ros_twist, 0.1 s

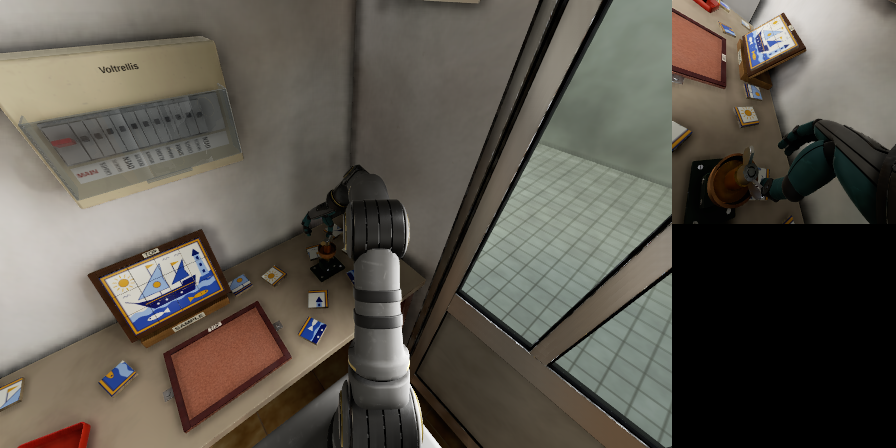R 520 -192 135, 0 0 -100, 72 70 0, 45, tips 15 13 104, 20 70 105, 5 71 106. Base. Camera 8 110 699, 61 -43 -67, -58 -82 0

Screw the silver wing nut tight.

twist: {linear: {x: -0.083, y: 0.049, z: 0.000}, angular: {x: 0.03, y: -0.02, z: 0.37}}
gripper: {position: 0.048}
thumb: {thumb_x: -0.013, thumb_y: -0.010, thumb_z: 0.005}
index: {index_x: 0.000, index_y: 0.000, index_z: 0.000}
middle: {middle_x: 0.000, middle_y: 0.000, middle_z: 0.000}
cmd_vel: {linear: {x: 0.000, y: 0.000}, angular: {z: 0.00}}
